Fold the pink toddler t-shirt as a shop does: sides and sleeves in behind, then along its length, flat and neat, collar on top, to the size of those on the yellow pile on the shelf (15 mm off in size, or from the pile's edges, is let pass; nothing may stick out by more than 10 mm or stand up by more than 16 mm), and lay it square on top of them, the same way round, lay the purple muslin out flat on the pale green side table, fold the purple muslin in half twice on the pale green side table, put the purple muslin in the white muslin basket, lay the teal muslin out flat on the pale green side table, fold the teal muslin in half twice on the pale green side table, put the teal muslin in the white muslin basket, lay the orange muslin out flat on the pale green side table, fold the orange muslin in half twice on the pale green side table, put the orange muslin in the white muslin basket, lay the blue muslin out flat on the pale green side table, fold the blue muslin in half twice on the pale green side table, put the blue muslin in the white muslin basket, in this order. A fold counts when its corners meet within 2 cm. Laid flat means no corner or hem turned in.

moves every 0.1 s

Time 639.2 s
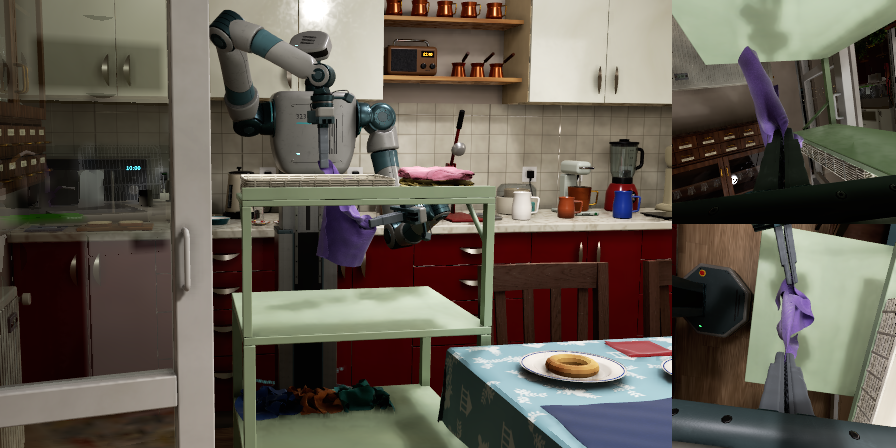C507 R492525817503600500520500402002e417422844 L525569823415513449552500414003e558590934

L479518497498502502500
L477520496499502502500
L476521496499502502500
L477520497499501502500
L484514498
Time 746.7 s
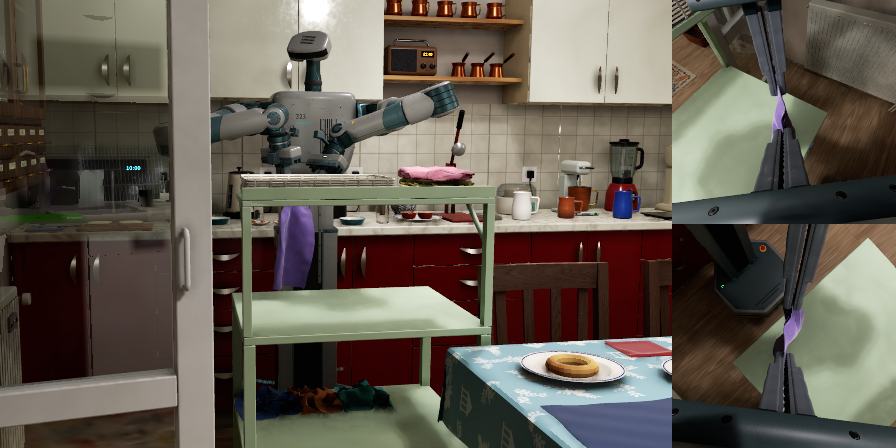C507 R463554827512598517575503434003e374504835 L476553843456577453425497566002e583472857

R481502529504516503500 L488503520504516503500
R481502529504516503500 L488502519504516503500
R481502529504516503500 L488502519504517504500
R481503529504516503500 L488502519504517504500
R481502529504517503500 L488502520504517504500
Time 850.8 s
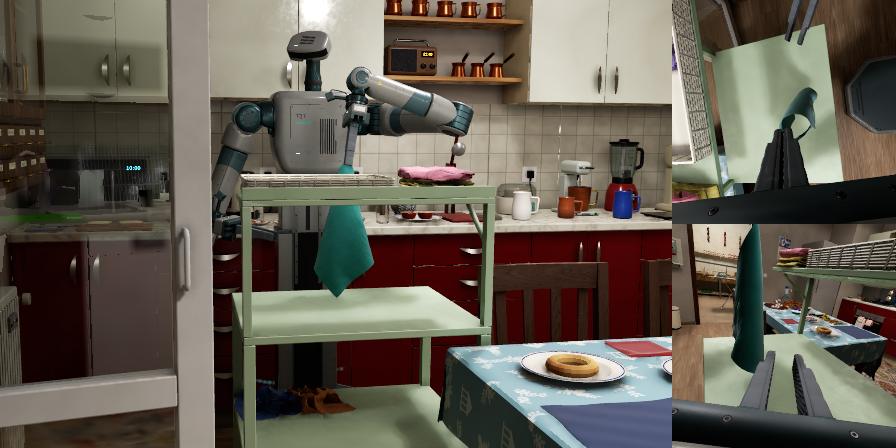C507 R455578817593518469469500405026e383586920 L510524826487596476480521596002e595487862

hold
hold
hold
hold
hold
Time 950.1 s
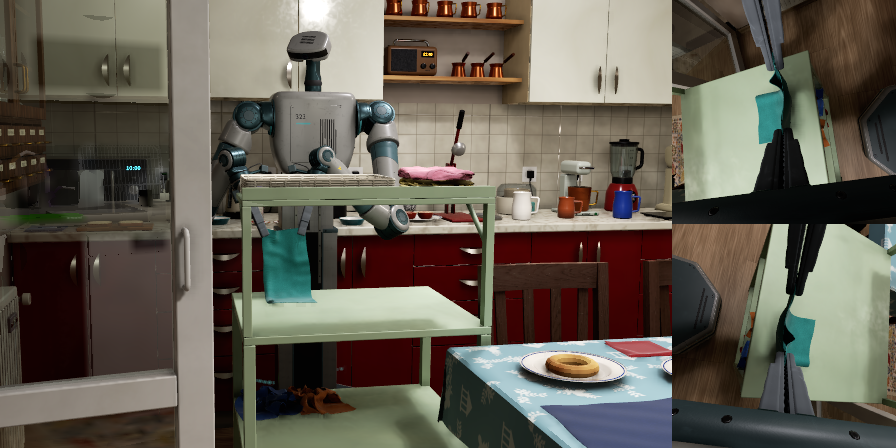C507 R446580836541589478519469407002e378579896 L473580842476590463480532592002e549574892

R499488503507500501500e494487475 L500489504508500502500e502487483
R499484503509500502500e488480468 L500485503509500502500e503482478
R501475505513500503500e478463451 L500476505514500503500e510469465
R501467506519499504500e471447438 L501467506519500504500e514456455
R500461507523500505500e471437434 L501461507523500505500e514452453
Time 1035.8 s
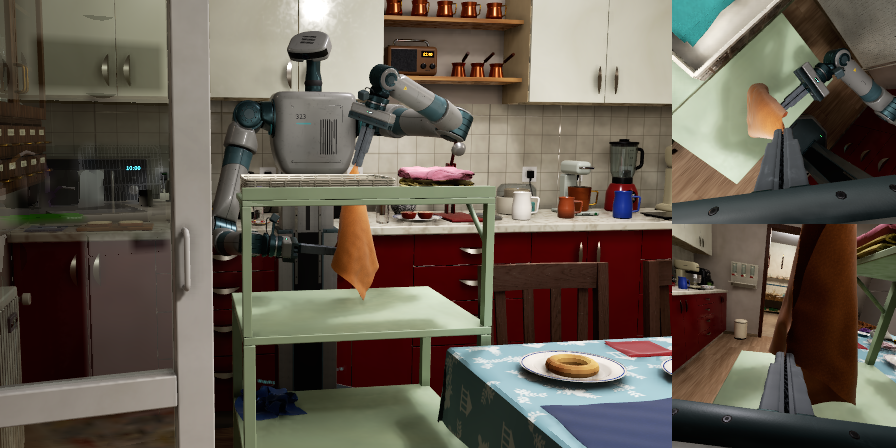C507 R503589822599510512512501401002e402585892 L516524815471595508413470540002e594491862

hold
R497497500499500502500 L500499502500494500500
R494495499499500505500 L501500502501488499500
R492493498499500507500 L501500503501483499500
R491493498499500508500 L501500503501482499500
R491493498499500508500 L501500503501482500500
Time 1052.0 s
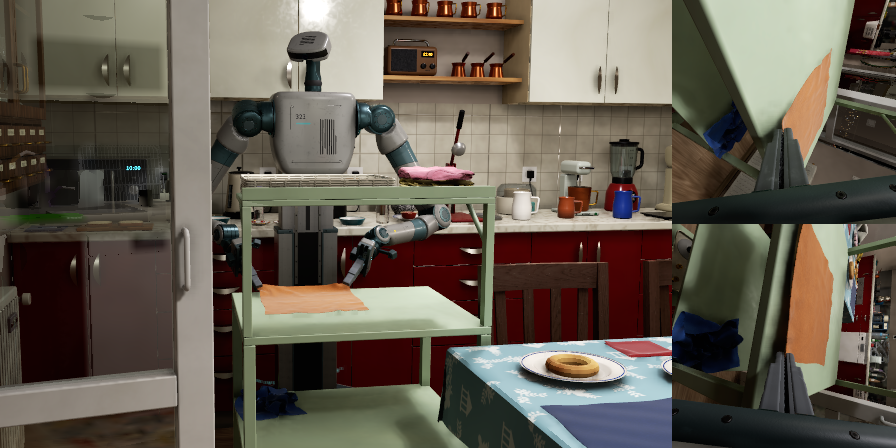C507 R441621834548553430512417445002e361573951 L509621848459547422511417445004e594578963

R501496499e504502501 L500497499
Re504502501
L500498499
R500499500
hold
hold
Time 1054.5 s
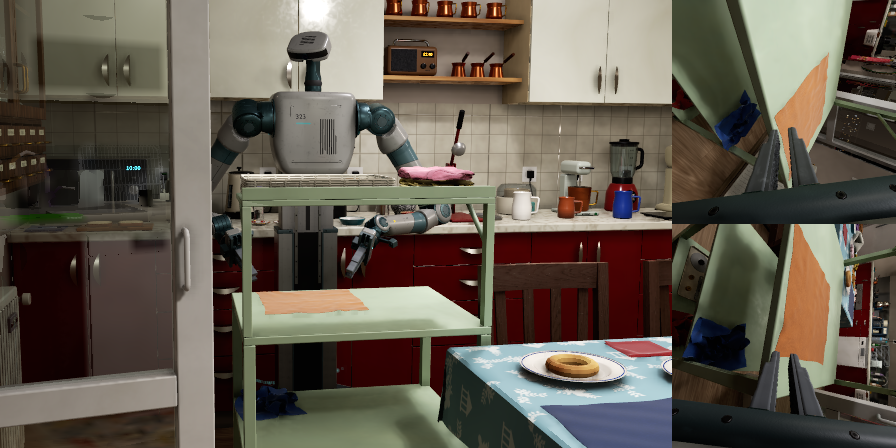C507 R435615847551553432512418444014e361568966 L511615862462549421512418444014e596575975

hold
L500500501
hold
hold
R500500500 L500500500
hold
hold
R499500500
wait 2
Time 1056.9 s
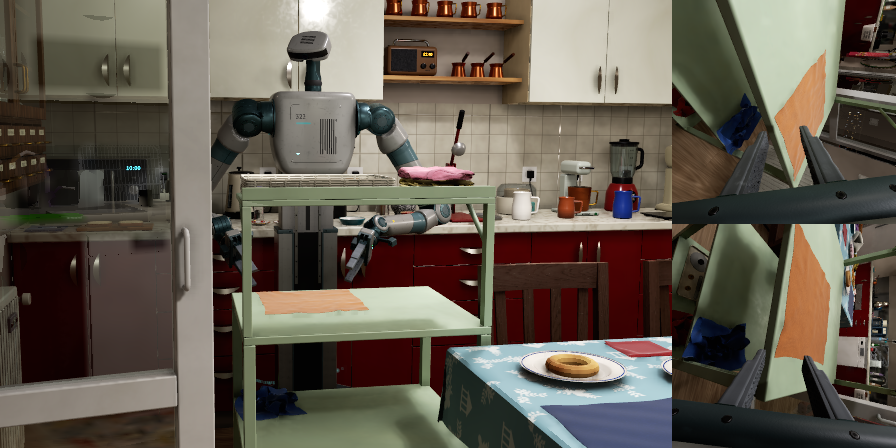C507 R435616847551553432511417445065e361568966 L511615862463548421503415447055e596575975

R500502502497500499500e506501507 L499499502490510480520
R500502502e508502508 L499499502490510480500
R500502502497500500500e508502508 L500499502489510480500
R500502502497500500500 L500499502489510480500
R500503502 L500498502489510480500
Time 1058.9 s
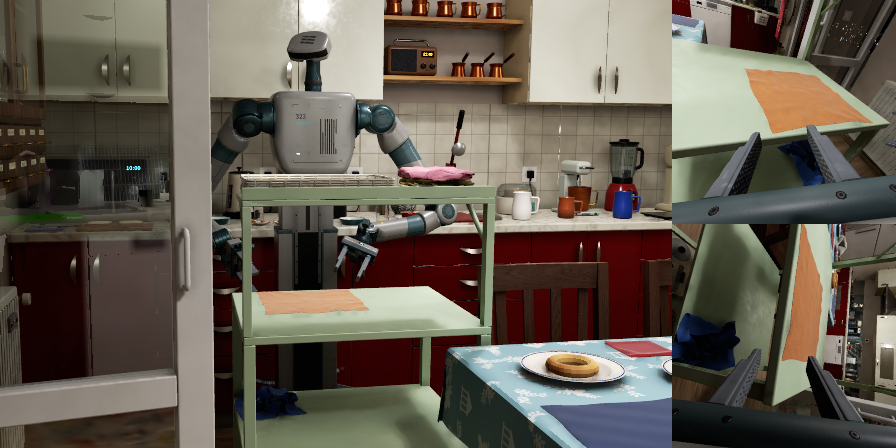C507 R436620849552541425509410457066e363567970 L510615864473538412407466514066e600574965

R500503501 L498501501491508478500e501500491
R501502501498500500500 L499502501491507478500
R501502500497500500500e502501500 L499502501491507478500
R501502500e501502500 L500503500492507478500
R501502500497500499500e500501499 L499503500492507478500
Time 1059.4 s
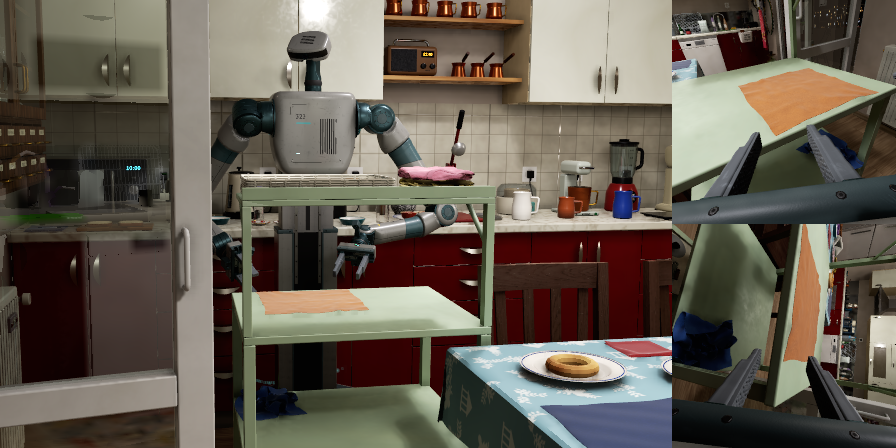C507 R436622849552538423508409460066e362567970 L509616864475536410403498526066e600574962

R501502500e498500497 L499503500492506478500
R501502500497500499500 L499503500492506478500
R500503500 L499503500491506478500
R500503500497500500500 L499504501492506478500
R501502500497500500500 L499504501492506478500
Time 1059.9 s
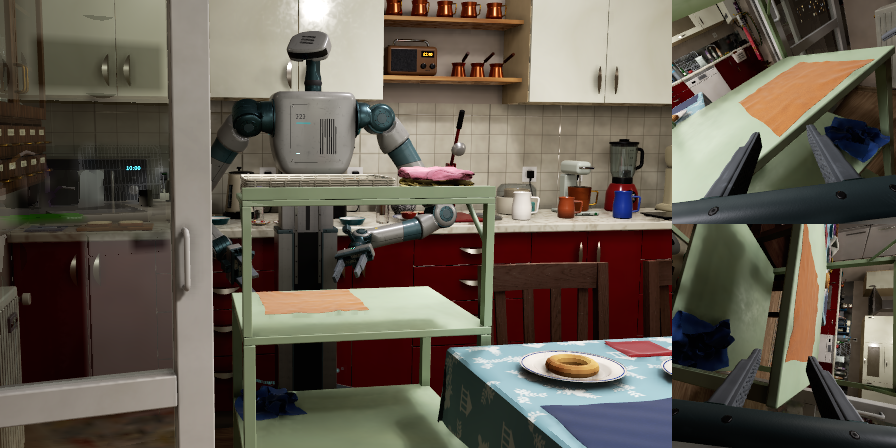C507 R436623848552535422507407464066e361567968 L509618864478532408411531532066e599575960

R501502500 L499503501492506477500
R501502500498500499500 L499504500492506477500e498502492
R500502500498500499500 L499503500491506477500e499502491
R501502500497500499500 L499504499492506478500
R501502500 L500506499493506478500
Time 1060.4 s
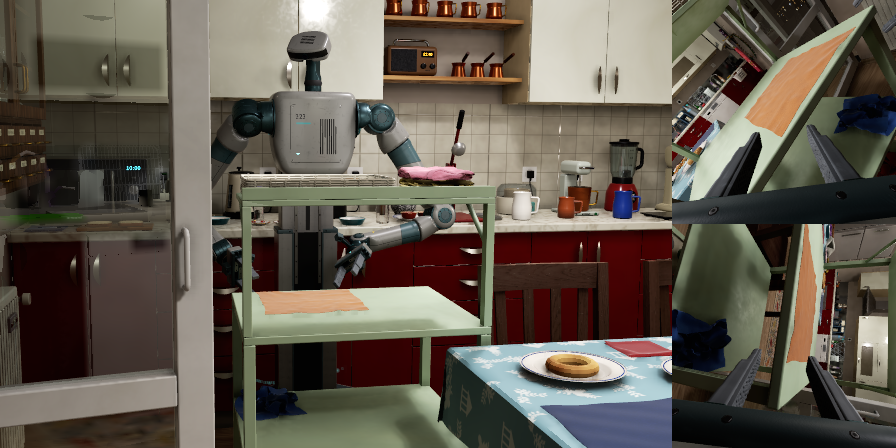C507 R437624848553532421506406467066e360567967 L508619864480528406428561534066e598576957

R501503500497500500500 L500507498493505477500
R501503500497500500500 L500508498493505477500
R501503499 L499508497493505477500
R501502499498500499500 L499507497493505477500
R501502499498501499500 L499507498494505477500
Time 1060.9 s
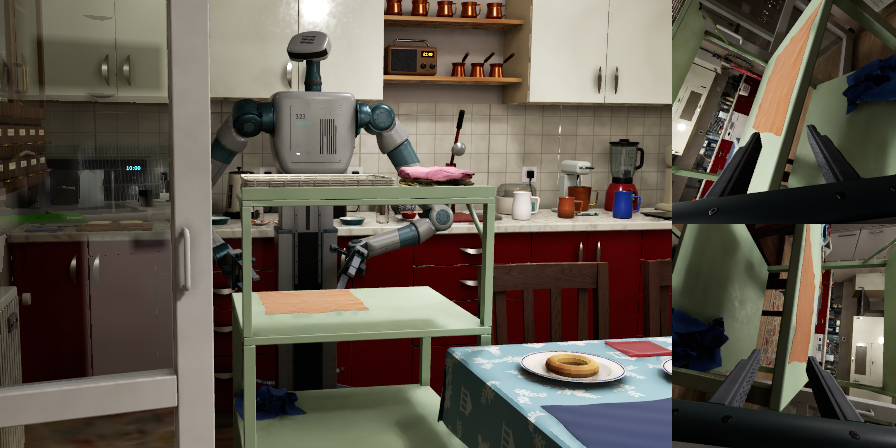C507 R437625848553529420506405470066e359567965 L508623863482525405454583531066e596578955

R501502499497501499500 L500507498494505477500e496503492
R502502499 L500508498494505477500e496502491
R501502499497500500500 L500508498493505478500e496502491
R501502499497500500500 L500508498493505478500e495503492
R501503499497500500500 L500507496493504479500
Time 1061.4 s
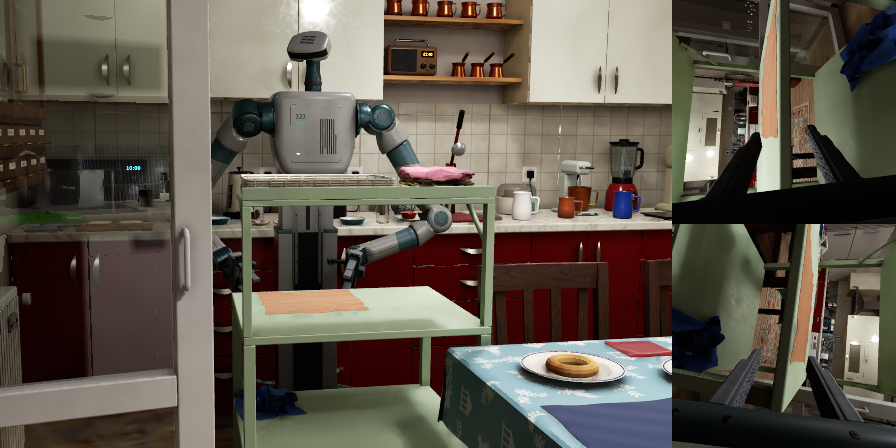C507 R437626847552525418505404474066e360568963 L508626862483522404485596525066e594579952

R505504493496500499500 L500507490494502484500
R508506486494500499500 L499507483495501490500
R510507480493500499500 L499508478495499495500
R511508477493500499500 L499508474496499498500
R512507475e507513469 L499507471
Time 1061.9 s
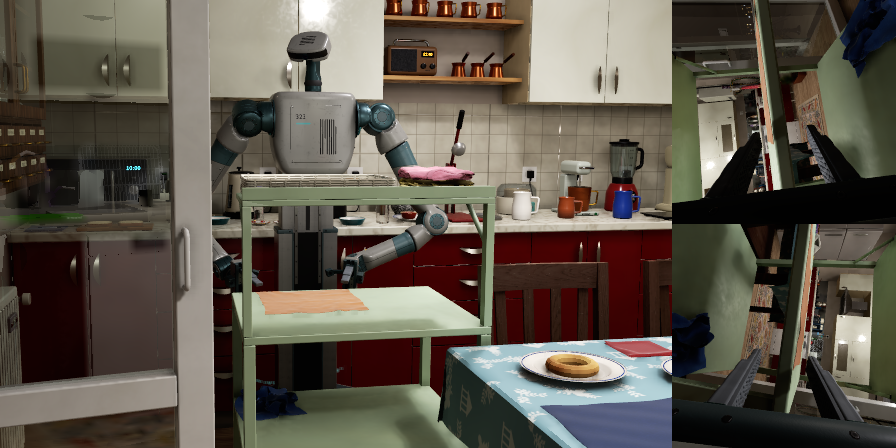C507 R440629841552517417504402482066e362572956 L507629854485517403497598518066e590581948

R511506474e508512471 L500506470
R509504481 L500504477
R505502489500500500500
L501500496500500500500
hold
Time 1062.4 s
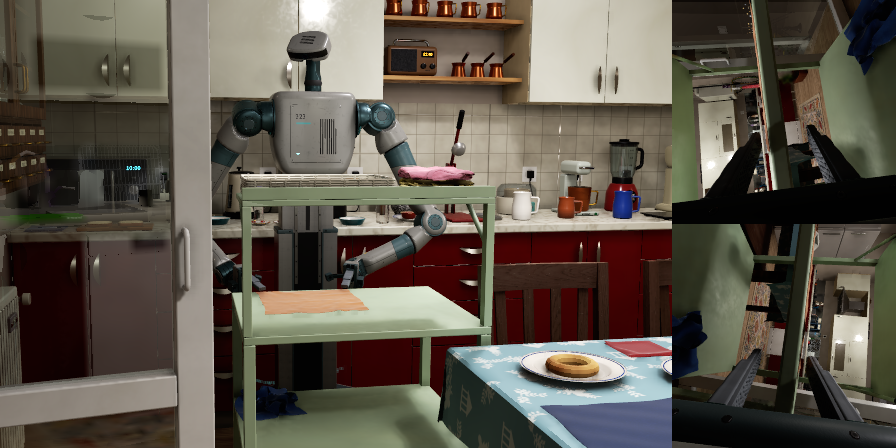C507 R443631834552516416503402483066e364575948 L507631847485517403497598517066e587582943

L500499501
hold
hold
R500499501
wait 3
R500502501 L500501501
R500504501 L501504501
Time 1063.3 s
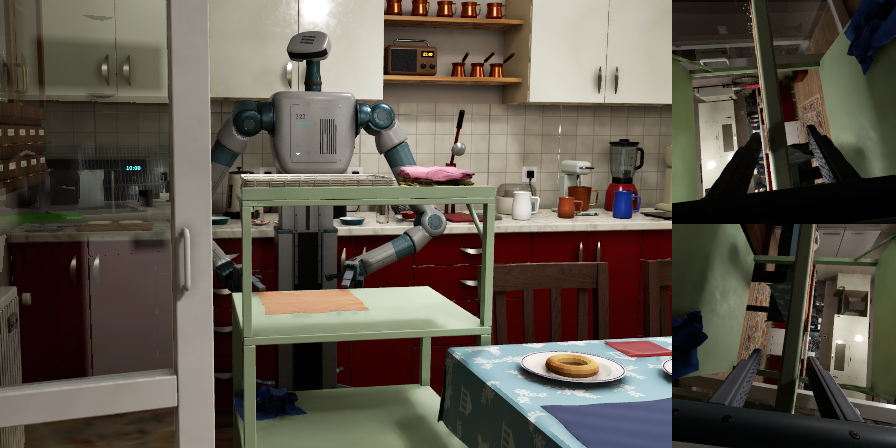C507 R443631834552516416503402483066e364575948 L507631847485516403497598517066e587582943

R500506501 L501505502
R500506501 L500506502500499500500
hold
R500502501 L500502501
hold
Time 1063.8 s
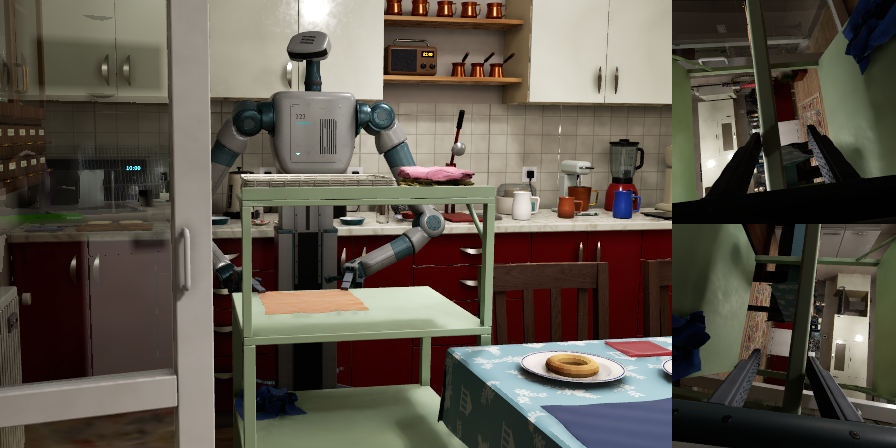C507 R443633834552516416503401483067e364576947 L508633847486516402497598517067e586583943

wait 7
R499500505 L499499505
R498500509 L499499509
R497500512 L498500513
R497500514 L497500514e501500504
R497500514 L497500514
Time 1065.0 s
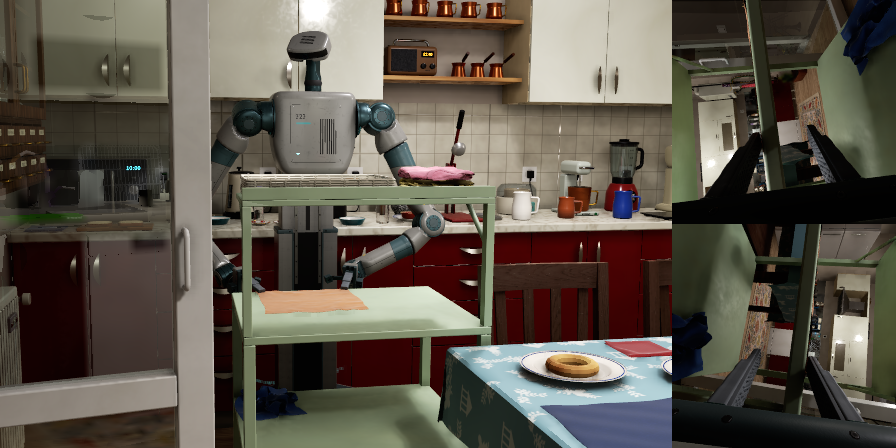C507 R442633837552516416503401483067e363575949 L507633850486516402497598517067e586583945

R498500514 L497499514
R498500514 L497500514
R498500513 L497500514
R498500510 L498500510
R499499506 L499499507
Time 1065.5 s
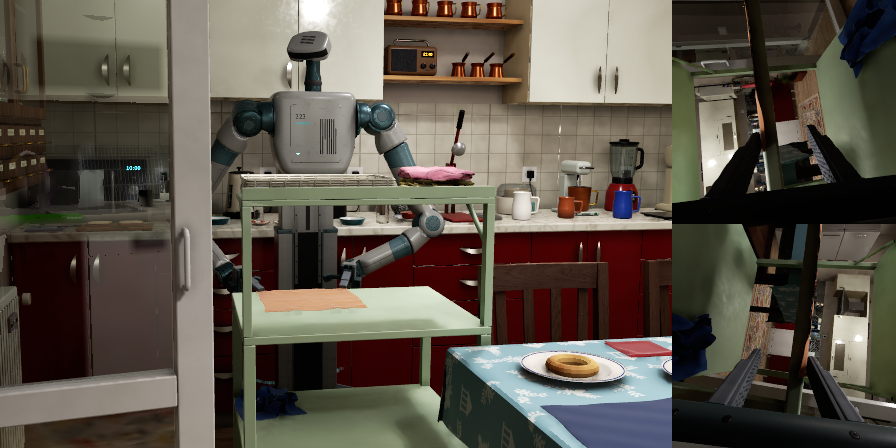C507 R441633842552516416503401483067e362573952 L506633855486516402497598517067e586583947

R500495503 L500495503
R500491502 L500491502499501500500
R500487502497500500500 L500487501497501500500
R500486502494500499500 L500486501494500499500
R500486503492500499500 L500486501492500499500
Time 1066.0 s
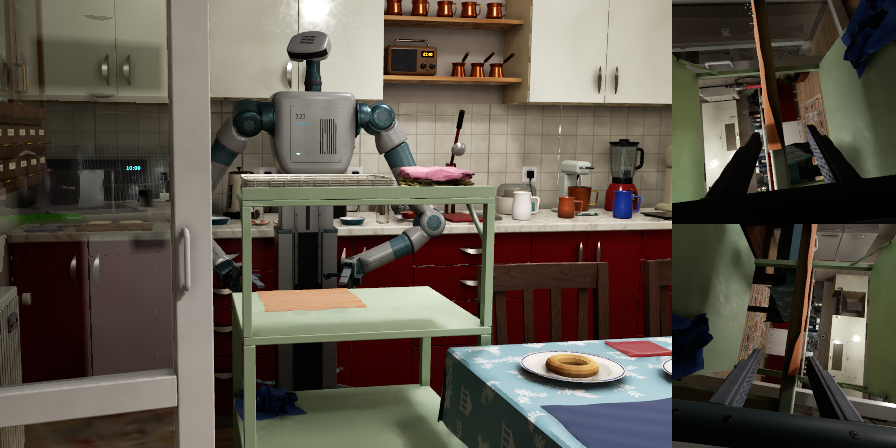C507 R441630843552514416503401485066e361572953 L506630856485514402497599515066e587582948

R500486502491500498500 L500487502491500498500
R500490502
hold
L500497501
hold
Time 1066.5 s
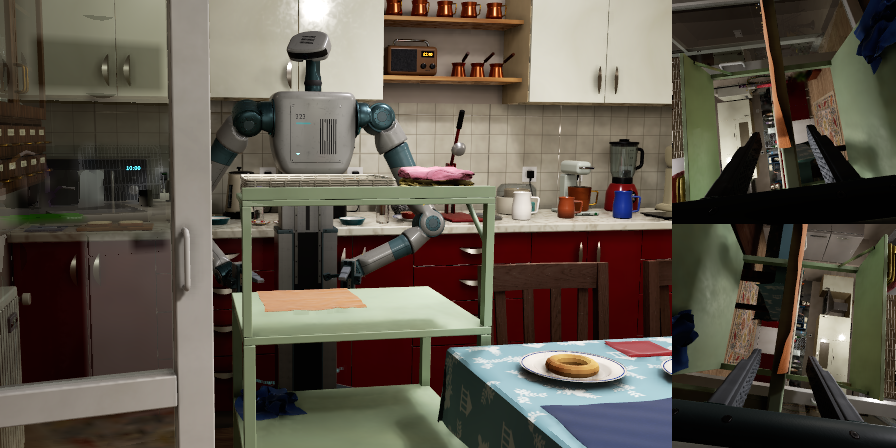C507 R441627843553507415502400493066e361572953 L506627856485507401499600507066e586583948

R500499501
hold
R500498501500500500492 L501499501500500500492
R500496502501500500500 L501497501501500501500
R500494502502500500492 L501495502502500501492
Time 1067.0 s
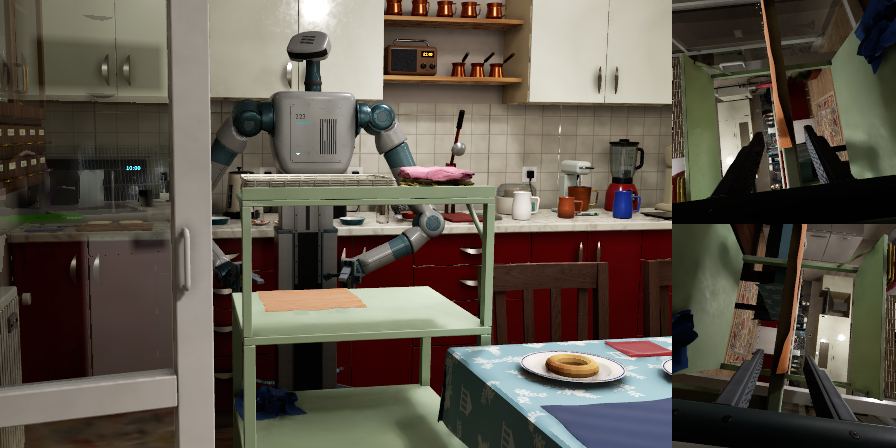C507 R441626843553507415502400493058e361572953 L506626856485507401499600507058e586583948

R500493503502500501492 L500494502
R500494502502500501492 L500495502502500500492
R500496502501500500492
R500498501501500500492 L501498501501500500494
R500499501500500500494
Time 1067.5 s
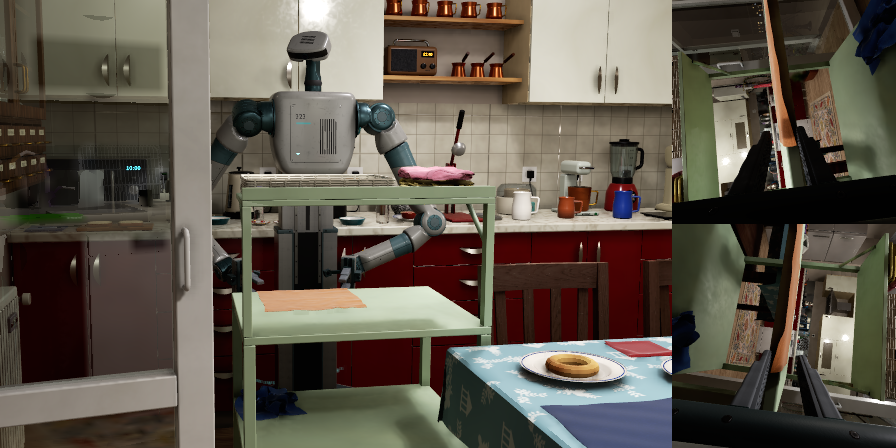C507 R441625844553509415502401490038e360571955 L506625856485509402498599510036e588582949

hold
L500499501
R501499501500500500492 L500499501500500500492
hold
R501499500500500500492 L500499501500500500492
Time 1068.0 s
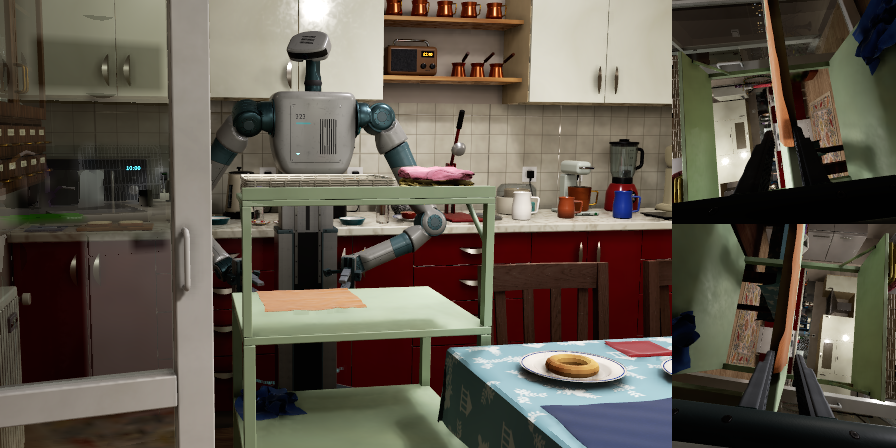C507 R441625844553510415502401490028e360571955 L506625856485510402498599510028e588582949

R500499500
R500499500500500500492 L500500501500500500492
R500499501
R500499501500500500495 L500500501500500500495
hold
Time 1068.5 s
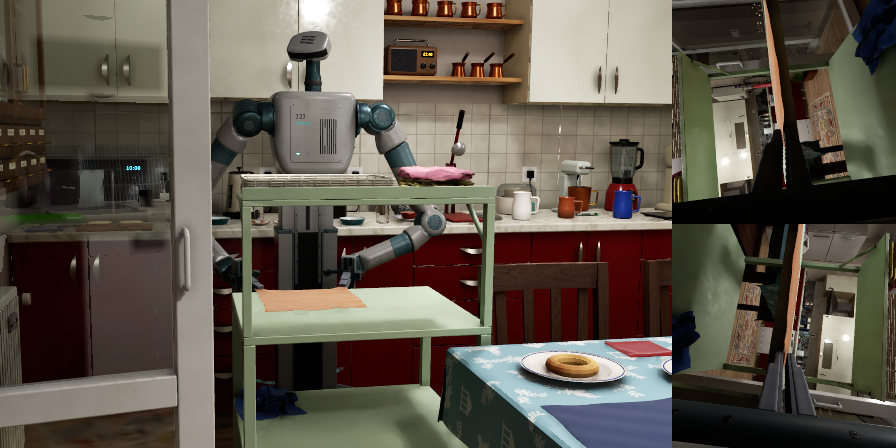C507 R441625844553510415502401490005e360571955 L506625856485510402498599510005e588582949

R500499501500500500497 L500499501500500500497
hold
hold
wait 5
R500489500505501501500 L500488502505499502500
R501478500511501502500 L500478502511499503500e515492501
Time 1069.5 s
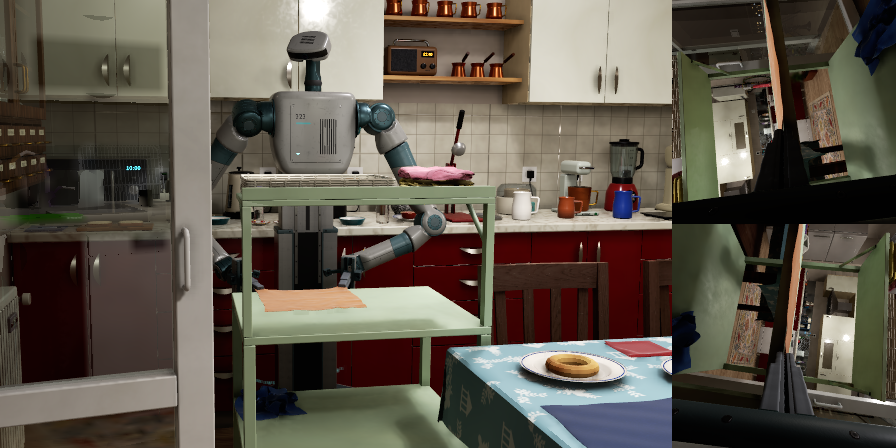C507 R441624844552511415502401489002e360571956 L506624857485511402498599511002e588582949

R502469498517500504500 L501469500517499504500
R503466497520500504500 L502466497520500505500
R503465494521499504500e555517540 L502466493521501505500
R502466493522500505500e557522522 L502466491522501505500
R500467492523500505500e548525499 L502466491523501505500
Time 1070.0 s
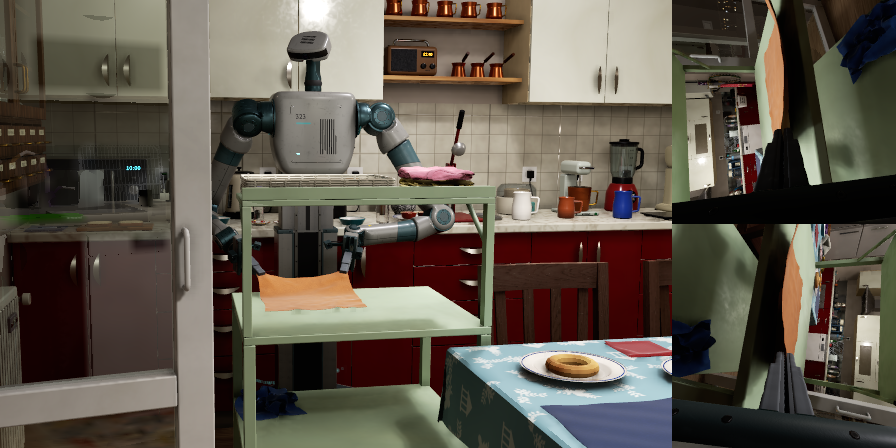C507 R442611842552535422507407463002e375574971 L507612855485535408492593537002e596577945

R499468491523501506500 L501466491523501505500
R499470493523501505500 L500468493522501505500
R500472495522501505500 L500471495521500505500
R500474496521500505500 L500474497521500504500e503485455
R500475497521500504500 L500475497521500504500e502484454
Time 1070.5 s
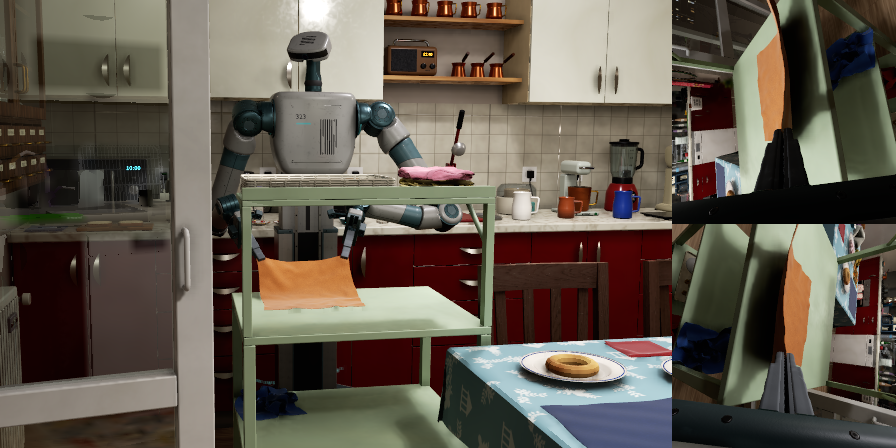C507 R443599838548560436512423437002e386584958 L507599851481560422486576563002e599572930

R500475497521500504500e485509422 L500475497521501504500e501482453
R501476497521500504500 L500474497521501504500e500482454
R501475497520499505500 L500474497520501504500e499480455
R501475497520499505500e485493410 L500474497520500504500
R501475497521499505500e481485408 L501475497520500504500
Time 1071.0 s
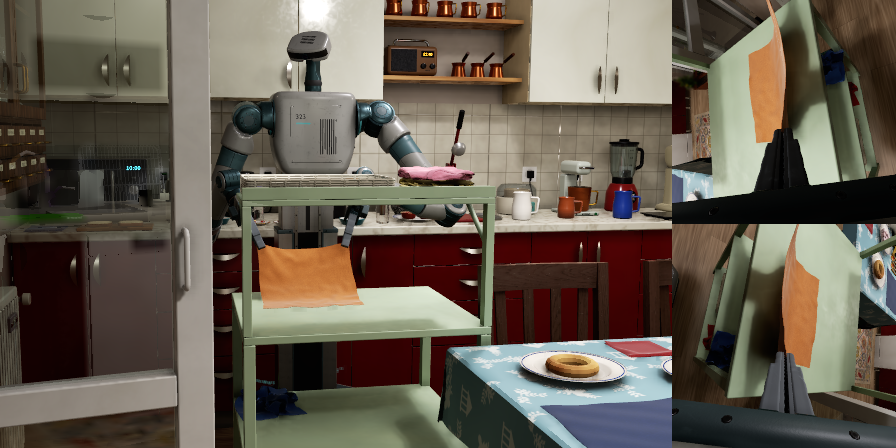C507 R443589836544578456516445418002e381586927 L508589849477578442483555582002e599565912

R500474497521499504500e477476408 L501474498521500504500
R499470500522499504500e478468409 L501469500522500504500
R499465503523499504500e477459409 L500464504523500505500
R499460506524500505500e477451411 L499460507524501505500e497468458
R498459508525500505500e475443416 L499459509524501505500e503458458
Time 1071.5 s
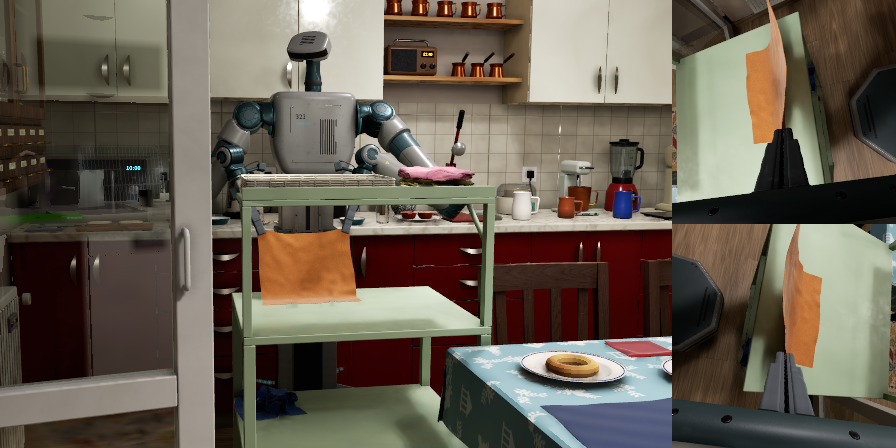C507 R443577836539590481519473406002e372574891 L508577849471590468480527594002e598555895

R497458509525500505500e475437424 L499457509525501505500e510447458
R497458510525499505500e477435434 L499457509525500505500e510447463
R496462514523500504500e481442449 L498461513523500505500e506458472
R496467518520500503500e484452464 L496466518519500505500e505467481
R496471523518500503500e485460475 L495471523517500504500e506471486
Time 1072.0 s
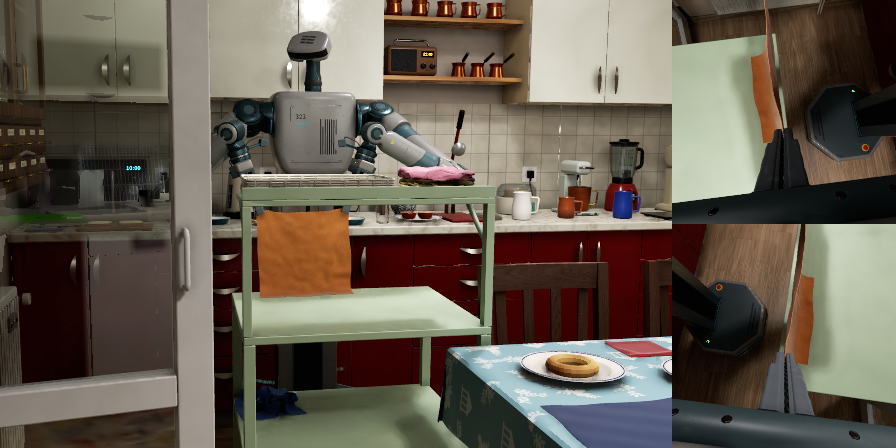C507 R442562840532594511519505402002e363551866 L507562853465594498479494598002e601537882

R496474525516500502500e486464481 L495475525515500504500e505476489
R496489528513500502500e479469493 L495490528513500503500
R495507530510500501500e472474506 L495508530510500502500
R496525522505500500500e469478515 L496526522505500501500
R498535510500500499500e471481517 L499536511500500500500
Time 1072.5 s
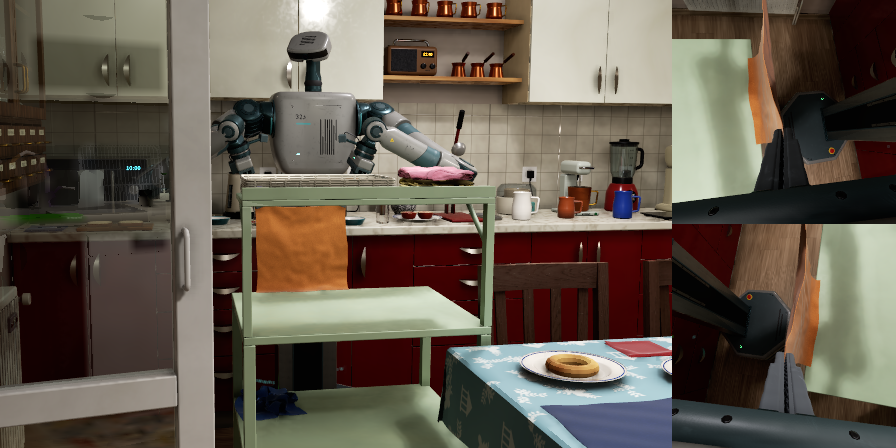C507 R440559850529592527519522404002e354538864 L505559863462591514480477595002e602534881

R500530502498500499500e481487512 L501530502
hold
L501507499498500500500
R501501500499500500500
R500500501
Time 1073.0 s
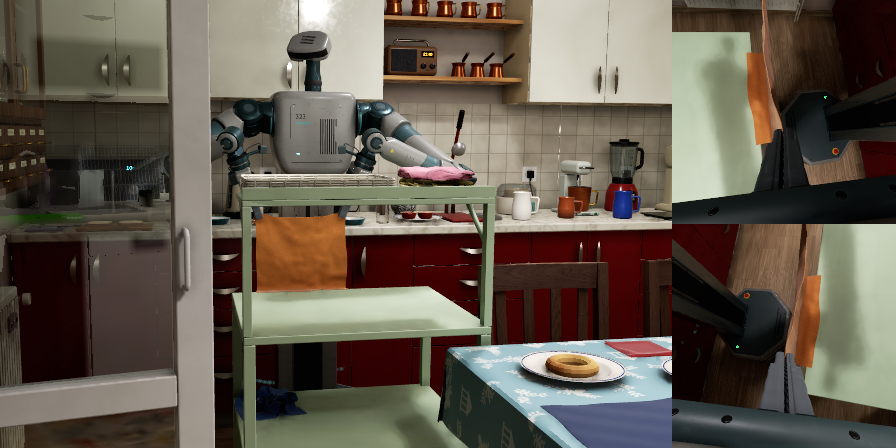C507 R440567850530592526519521404002e348535868 L505567863462592512480479596002e603538885

hold
hold
hold
hold
hold
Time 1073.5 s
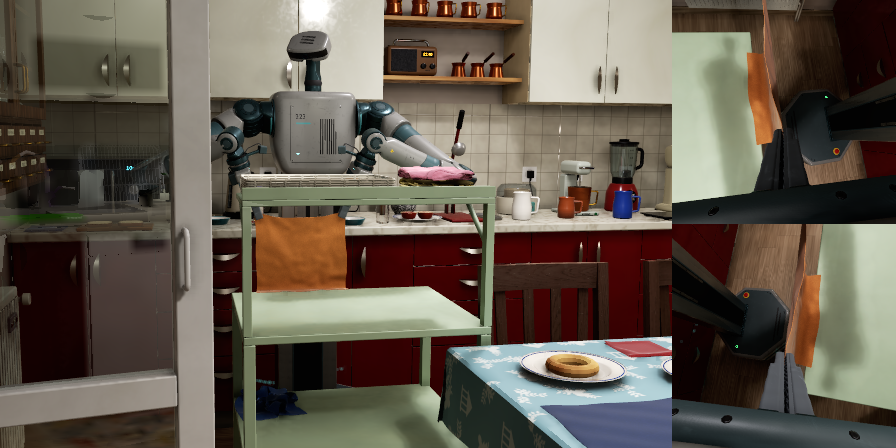C507 R440567850530592525519520404002e348535868 L505567863462592511480480596002e603538885

R500490504502500501500e499490493 L500490503502500500500
R500481506503500501500e498481488 L499481506504500500500
R499473507505500501500e499478486 L498473507505501501500
R499471508505500501500e501481486 L498470508505501501500
R499470508506499501500e500481487 L498470508505501501500
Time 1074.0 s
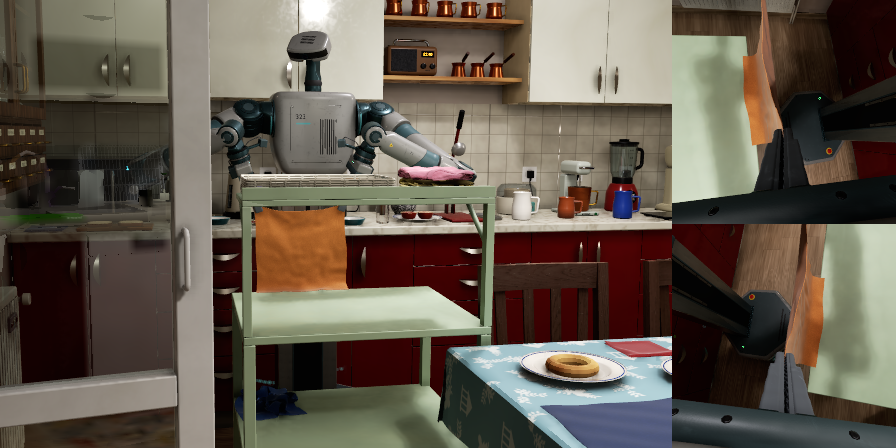C507 R439561851529591529519524405002e347529864 L504561865462591516480475595002e602535881

R499472509505499501500e500478487 L499471509505500501500
R499479508505499501500e499480490 L499479509505500501500
R500489508504500501500e499490495 L499489508504500501500
R500501506 L499502506
R500510504501500500500 L500511503
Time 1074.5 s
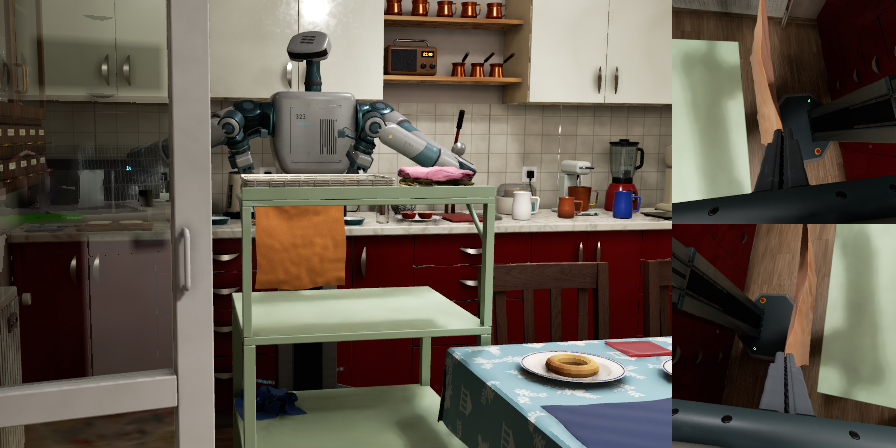C507 R439554854527590535519530407002e347523861 L503554867461590521481470593002e601532879

R500516502499500500500 L500517502499500500500
R501519501498500499500 L501519501
R502519498497500499500 L501519499497500499500
R502519495495500499500 L502519495495500499500
R502519492494500499500 L503519492494500498500
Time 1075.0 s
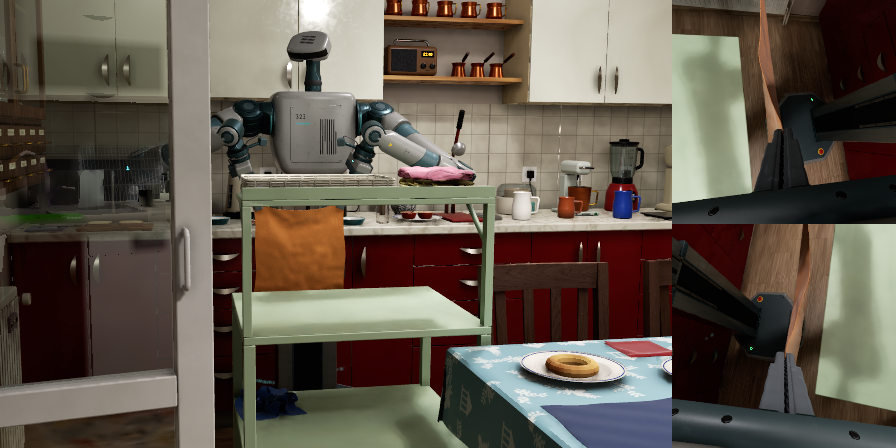C507 R439561854528590533520528406002e346526864 L503561867461590519481472594002e601536881

R502518491494500499500 L503518491494500499500
R502513494 L503513494496500499500
L502507497
L501502500
R501500501499500500500
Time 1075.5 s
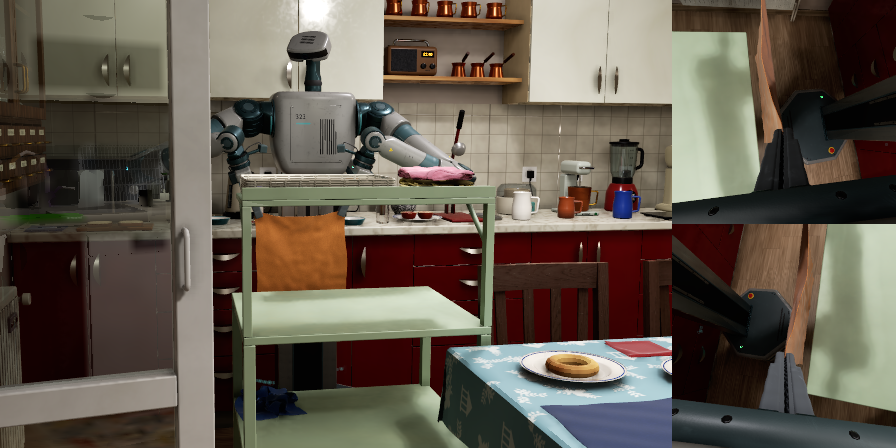C507 R439566851529592528520523405002e345527866 L504566864462592514480477595002e602538883

hold
hold
hold
hold
hold
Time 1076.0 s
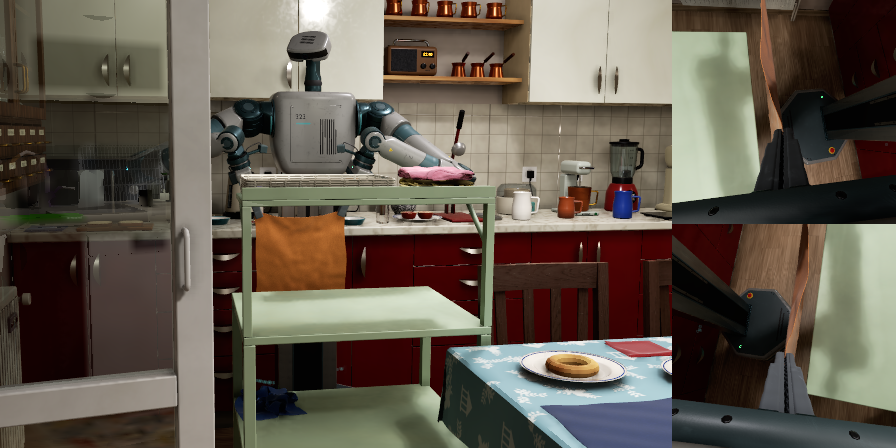C507 R439567851529592528520522405002e345527866 L504566864462592514480477595002e602538883

R501498501
L501498501
hold
hold
R501499502
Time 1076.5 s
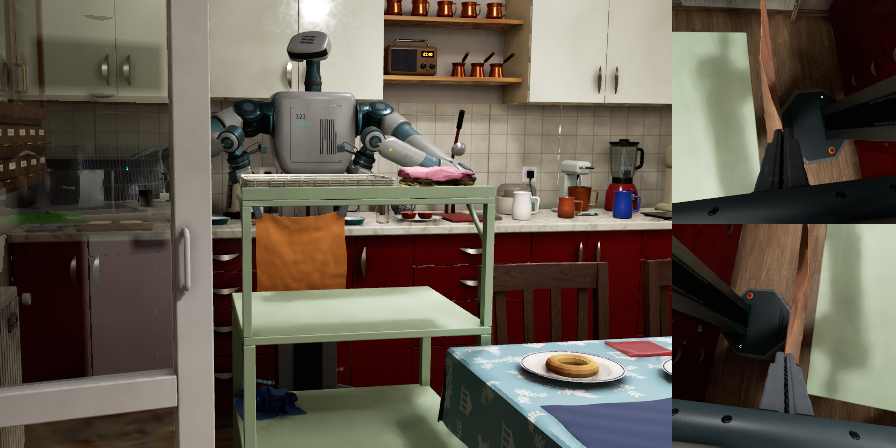C507 R440566851529592528520522405002e345527866 L504566864462592514480477595002e602538883

hold
hold
hold
hold
hold
